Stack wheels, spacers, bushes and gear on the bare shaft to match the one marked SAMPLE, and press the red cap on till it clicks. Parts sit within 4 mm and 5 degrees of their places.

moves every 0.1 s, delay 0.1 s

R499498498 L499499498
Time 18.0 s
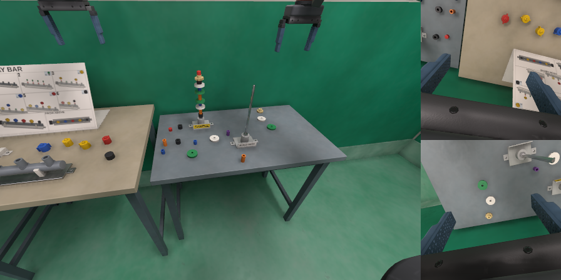C539 R576532422500600500402500482110e654497323 L397523402500600500402500482110e343487288

R500503500 L498503495
R502510503 L495509491
R504522506499504500500 L496521485500498500500
R504533508497511499497e494509513 L499535480499495499500e488514495
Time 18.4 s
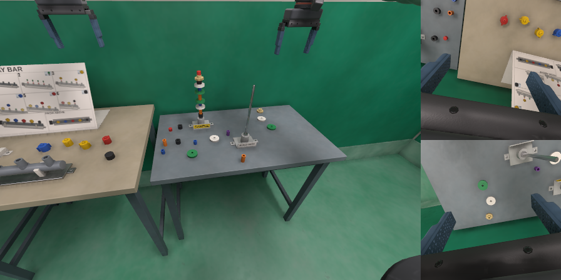C539 R577537424500600499401500484110e654500324 L396528399500600500402500481110e339489286

R504538508494520500500e490507516 L507544478496487498500e491513499
R502535507492528500491 L514544480494476498489e497511506
R502533507491532501500 L519543483492468497500e500510510
R501530506491533502495 L522539486492466495491e501510511
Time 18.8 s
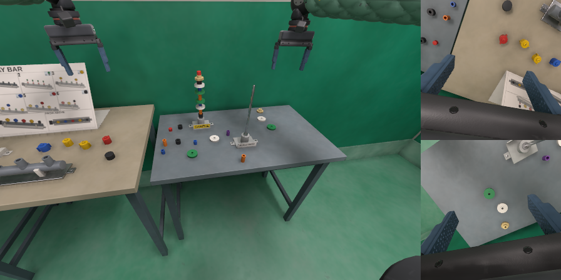C539 R579553428497599488403500522101e652502329 L402547391504600492413500451099e336493284

R501528505491533504500 L522536489493466493500e501511511
R501526505492532505495 L522533490493467493492e500511509
R501525505493532506500e501522510 L521531492494467492500e498512508
R501525506493533506495e505526508 L522530494496466491491e496513505
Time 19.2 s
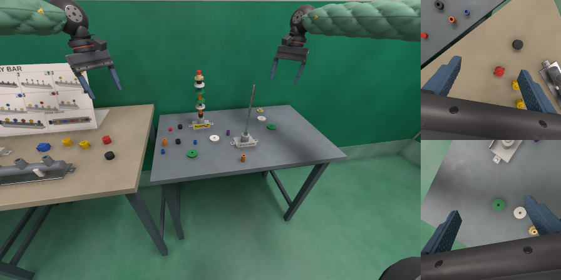C539 R579565430482596480425500566091e653509331 L412563387519597488448500415082e335496285

R502526506494533507500e508527504 L522529495497466491500e495513503
R502526506495533508495e510524500 L523529496498465490492e495512501
R502524506496532509500e511520496 L523527498499466490500e495511500
R502524506498533510495e513518493 L523527499500466490492e491519501
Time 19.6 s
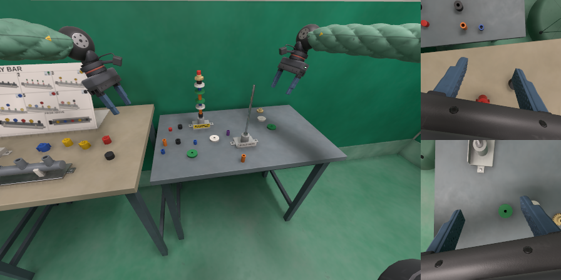C539 R580577434463592486465501594081e659518328 L422576386536593499496500400065e331500283

R502525506499533510500e515521490 L523527500502466490500e491522502
R502526507500533510500e518530488 L524528502503466490495e495516503
R503527506501533510500 L523527505504466491500e502506507
R505527506502533510500 L524526509505467492500e513488514
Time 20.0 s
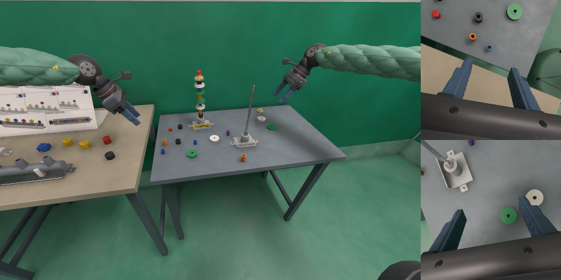C539 R582589437448585507513500599076e668529321 L432588387543588522545500411052e329505282

R504523505503529508500 L521522510506471493500e525470519
R503518504503522506500e508514492 L515517510505477495500e531465521
R502514503503518505500e506517495 L510514509504481496500e530473522
R502514503503516504500e505515496 L509514509504483497500e522490523
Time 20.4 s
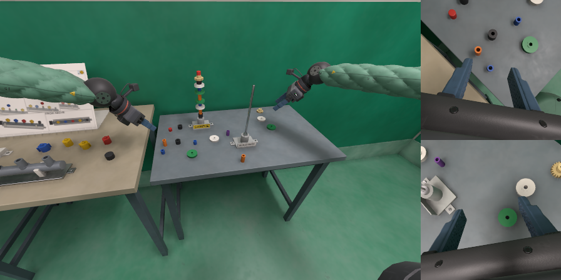C539 R583599440446579529548500588076e674535314 L439597392539582542574500433052e339492289

R501514503503517504500 L509515510504483498500e510512525
R502517503504518504500e503509498 L510517511505481497500e499535526
R502519503504518504500e503513498 L510517513505480497500e495545527
R503520503504518504500e501511500 L511518515506479497500e501545531
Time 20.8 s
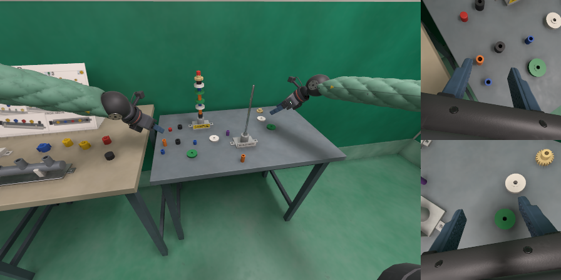C539 R584607442451574546569500573076e676540310 L444604397528578556589500455052e339502298

R504523504503514503500e498508505 L517522519507476498500e513546542
R504525505503510502500e496512508 L523527523508473498500e525549552
R504522505e496512509 L526525523506480498500e527547548
R502515503 L525519520503491499500
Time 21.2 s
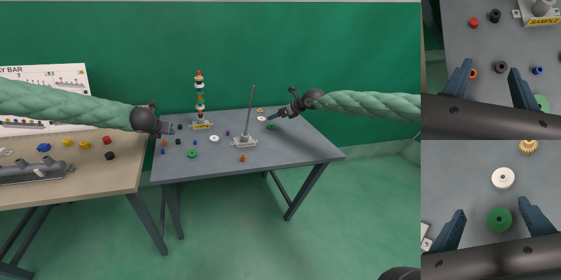C539 R586618444457571556579500561076e677544310 L452615406509572569599500487052e346521315

R500504500 L519512513
L512505507
L506501503501500500500
hold
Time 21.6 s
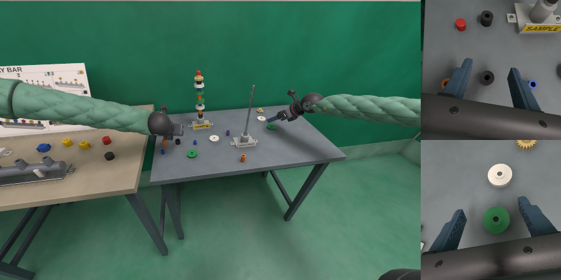C539 R586619444457571556579500561076e676545310 L459619411508571570599500489052e352526321

hold
hold
hold
hold
R499497498 L499498498
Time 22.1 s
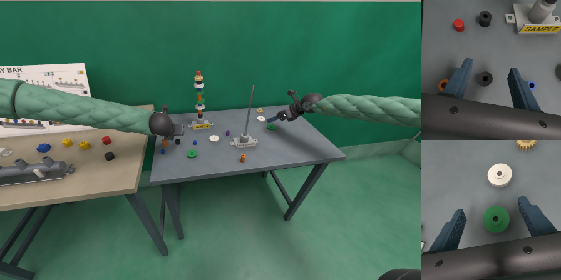C539 R586619444457571556579500561076e676545310 L459619411508571570599500489052e352526321

R498496498 L498497497
R498496498
hold
hold
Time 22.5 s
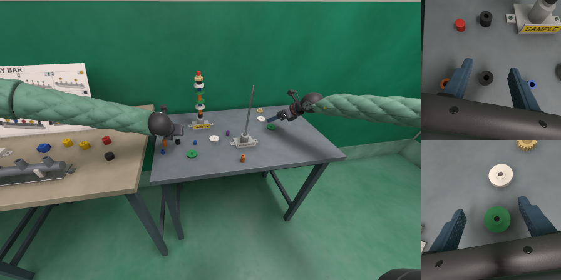C539 R586619444457571556579500561076e677545310 L458619410508571570599500489052e351526321

hold
L499508501500500500497e505506506
L499518502500500500492e507513509
L499525502e506520510
L499526501e506522510
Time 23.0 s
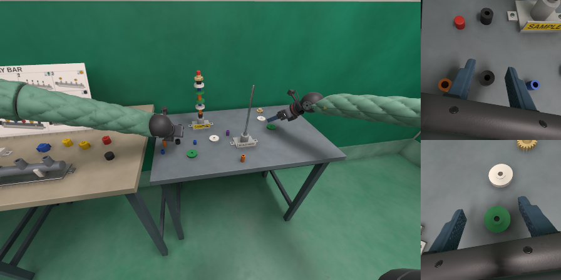C539 R586618444457571556579500561076e676545310 L458624411508571570599500489044e352530323

L499520499e505518508
L500512498e506513507
L500504499
hold
